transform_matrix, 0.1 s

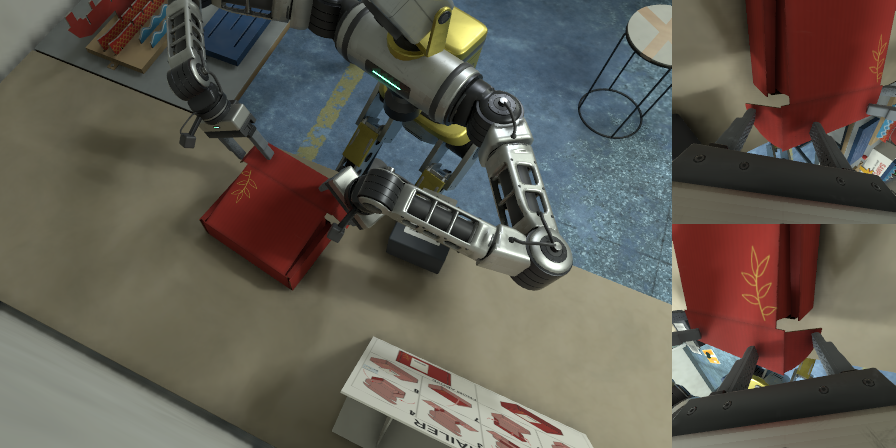R 384 -133 99, -17 47 -87, 30 -82 -49, 76. L 352 85 100, -3 -49 -87, -6 -87 49, 76. Base. Camera 696 412 990, -31 -30 -90, -68 73 -1
right matrix: 0.939 0.300 -0.166 0.384 0.343 -0.816 0.465 -0.133 0.004 -0.494 -0.870 0.099; gripper: 0.076
left matrix: 0.998 -0.062 -0.028 0.352 -0.068 -0.868 -0.492 0.085 0.006 0.493 -0.870 0.100; gripper: 0.076
base: 0.000 0.000 0.000

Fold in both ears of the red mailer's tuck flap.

right matrix: 0.939 0.300 -0.166 0.383 0.343 -0.816 0.466 -0.133 0.004 -0.495 -0.869 0.080
left matrix: 0.998 -0.062 -0.029 0.351 -0.068 -0.868 -0.492 0.084 0.005 0.493 -0.870 0.080
